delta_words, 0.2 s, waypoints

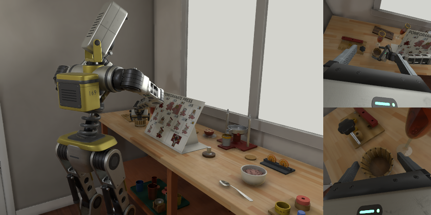R -157 502 1832, -3 64 77, 100 0 4, 110. L -298 172 1800, 68 64 35, 46 0 -89, 110. Base. Camera 551, 0 22 98, 100 0 0

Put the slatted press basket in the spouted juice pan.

R right 1 down 6 away 3 tipaway 0 L right 0 B500500500
